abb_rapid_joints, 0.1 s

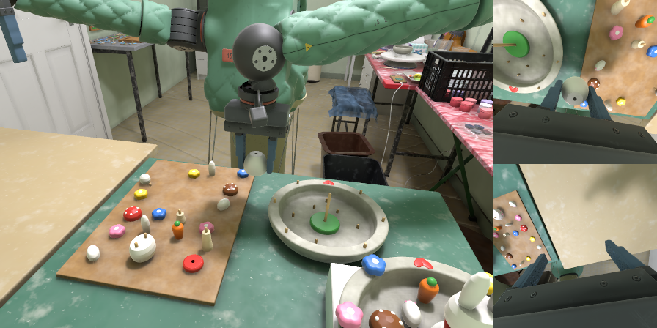R joints 114 52 -94 101 -73 101 -131, 755 -302 296, 0 0 -100, 0 -100 0, 110. L joints 116 45 -114 117 103 -77 67, 682 165 100, 0 0 -100, 0 -100 0, 46. Torso joints 485. Camera 1185 274 406, -83 -21 -51, -25 97 1
T_ROB_R: MoveAbsJ [114.0,52.3,-94.3,100.6,-73.1,101.5,-130.6], vmax, fine, tool0;
T_ROB_R: g_MoveTo 110.0;
T_ROB_L: MoveAbsJ [115.6,44.9,-114.4,116.8,103.4,-76.8,66.6], vmax, fine, tool0;
T_ROB_L: g_MoveTo 46.4;
Set_torso [485.4];

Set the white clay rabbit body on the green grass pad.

T_ROB_L: MoveAbsJ [116.1,49.3,-114.4,115.3,103.1,-79.1,61.3], vmax, fine, tool0;
T_ROB_L: g_MoveTo 39.7;
